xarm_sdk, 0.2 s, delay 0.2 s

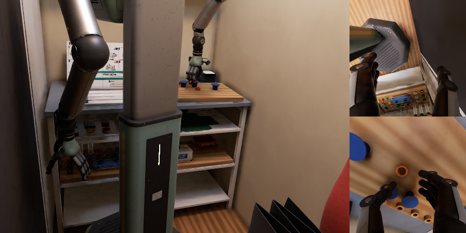R 343 -652 894, 0 -1 -100, -21 98 -1, 48, tips 0 -34 145, 23 32 147, 0 33 147, -23 32 147. L 75 251 670, 0 2 -100, 66 75 2, 126, tips 0 76 145, 23 -74 147, 0 -74 147, -23 -74 147. Base. Camera -929 575 1301, 71 -61 -35, -63 -78 6
right.set_servo_cartesian([342.8, -651.9, 894.0, -179.6, -0.2, -167.7])
right.set_gripper_position(326)
right.move_thumb(0.0, -33.5, 145.0)
right.move_index(23.0, 31.8, 146.5)
right.move_middle(0.0, 32.6, 146.7)
right.move_ring(-23.0, 31.7, 146.6)
left.set_servo_cartesian([74.7, 250.5, 670.4, 179.1, -1.0, 138.4])
left.set_gripper_position(850)
left.move_thumb(0.0, 75.7, 144.9)
left.move_index(23.0, -74.1, 146.5)
left.move_middle(0.0, -74.1, 146.5)
left.move_ring(-23.0, -74.1, 146.5)
base.move(0.0, 0.0, 0.0)

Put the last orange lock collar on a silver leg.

right.set_servo_cartesian([333.5, -671.9, 886.3, -179.2, -0.3, -169.9])
right.set_gripper_position(323)
right.move_thumb(0.0, -33.6, 144.9)
right.move_index(23.0, 32.1, 146.6)
right.move_ring(-23.0, 32.1, 146.7)
left.set_servo_cartesian([74.8, 250.6, 670.4, 179.2, -1.0, 138.4])
